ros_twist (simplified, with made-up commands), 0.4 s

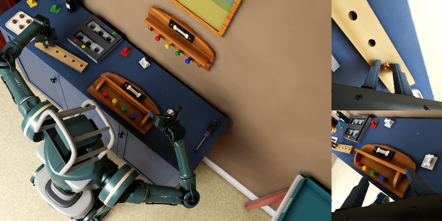R 436 -123 218, 35 65 -68, 63 -70 -34, 75. L 420 610 40, 0 0 -100, -81 58 -1, 26. Base. Camera -149 -333 1671, 39 12 -91, 61 -78 16

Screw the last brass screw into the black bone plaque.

right_twist: {linear: {x: 0.000, y: 0.000, z: 0.000}, angular: {x: 0.00, y: 0.00, z: 0.00}}
right_gripper: {position: 0.075}
left_twist: {linear: {x: 0.000, y: 0.001, z: 0.000}, angular: {x: 0.00, y: 0.00, z: 0.00}}
left_gripper: {position: 0.000}
cmd_vel: {linear: {x: 0.000, y: 0.000}, angular: {z: 0.000}}
